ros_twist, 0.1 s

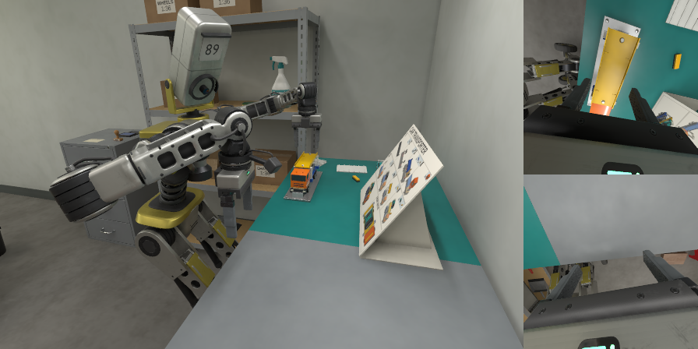R 302 -354 969, 0 0 -100, 0 -100 0, 110. L 390 255 964, 0 0 -100, 100 -5 0, 70. Base. Camera 494 -899 1294, -23 90 -37, 97 23 -4

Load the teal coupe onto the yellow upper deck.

right_twist: {linear: {x: 0.000, y: 0.000, z: 0.000}, angular: {x: 0.00, y: 0.00, z: 0.00}}
right_gripper: {position: 0.110}
left_twist: {linear: {x: 0.000, y: 0.000, z: 0.000}, angular: {x: 0.00, y: 0.00, z: 0.00}}
left_gripper: {position: 0.070}
cmd_vel: {linear: {x: 0.000, y: 0.000}, angular: {z: -0.03}}
